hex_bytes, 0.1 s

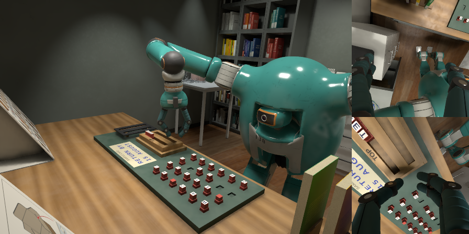R 8 279 750, 6 100 4, 99 -7 14, 24, tips 0 -22 146, 12 20 147, -12 19 147. L 472 54 484, -1 100 1, -77 -1 64, 126, tips 0 75 145, 12 -74 147, -12 -74 147. Base. Camera 376, 1 29 96, 100 -4 0

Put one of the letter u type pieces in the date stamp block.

7498A782B800800800CE9800800800800800800800800800800800800800800800000800800800800800800800800800800800800
